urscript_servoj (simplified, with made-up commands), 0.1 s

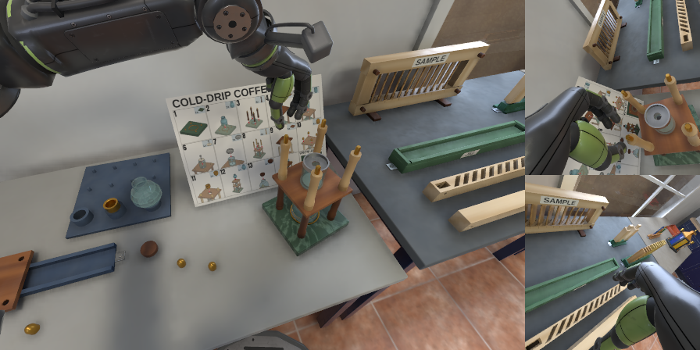R joints 92 63 -54 78 -128 102 -141, 521 -523 1091, -1 0 -100, 76 -64 0, 96, tips 15 -12 123, 21 106 124, 4 106 125, -13 107 122, -28 104 102. L joints 108 23 -86 100 85 -69 43, 469 -38 1041, -1 -2 -100, -78 63 -1, 27, tips 15 -26 124, 24 -68 125, 6 -68 125, -10 -40 65, -22 -39 58. Torso joints 335. Base. Camera 101 -1 1301, 66 2 -75, 2 -100 0
right: servoj([1.6121, 1.0979, -0.9359, 1.3552, -2.2293, 1.7737, -2.4532])
right: rq_move(0)
right: set_thumb([0.015, -0.012, 0.123])
right: set_index([0.021, 0.106, 0.124])
right: set_middle([0.004, 0.106, 0.125])
right: set_ring([-0.013, 0.107, 0.122])
right: set_little([-0.028, 0.104, 0.102])
left: servoj([1.8909, 0.4043, -1.4964, 1.7528, 1.4775, -1.2028, 0.7572])
left: rq_move(182)
left: set_thumb([0.015, -0.026, 0.124])
left: set_index([0.024, -0.068, 0.125])
left: set_middle([0.006, -0.068, 0.125])
left: set_ring([-0.010, -0.040, 0.065])
left: set_little([-0.022, -0.039, 0.058])
set_torso([0.335])
set_base([0.000, 0.000, 0.0000])

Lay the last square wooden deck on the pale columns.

left: servoj([1.8985, 0.4014, -1.4879, 1.7424, 1.4898, -1.2122, 0.7489])
left: set_thumb([0.015, -0.025, 0.124])
left: set_middle([0.006, -0.069, 0.125])
left: set_ring([-0.010, -0.040, 0.066])
set_base([0.000, 0.000, 0.0002])
